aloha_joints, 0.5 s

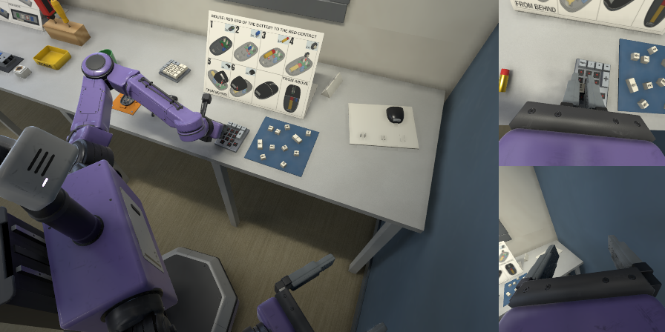R joints 0 77 -118 136 48 87 6, 411 -366 442, 100 3 -7, 3 -100 6, 94. L joints 120 68 58 137 21 108 70, 465 293 65, 53 37 -77, 57 -82 0, 15. Torso joints 613. Camera 281 -379 915, 19 49 -85, 88 -47 -6
[2.098, 1.182, 1.019, 2.393, 0.373, 1.885, 1.228, 0.16, 0.001, 1.343, -2.059, 2.368, 0.833, 1.520, 0.108, 1.00, 0.613]

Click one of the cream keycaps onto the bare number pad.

[2.063, 1.181, 0.998, 2.393, 0.340, 1.860, 1.263, 0.10, 0.001, 1.343, -2.059, 2.368, 0.833, 1.520, 0.108, 1.00, 0.613]
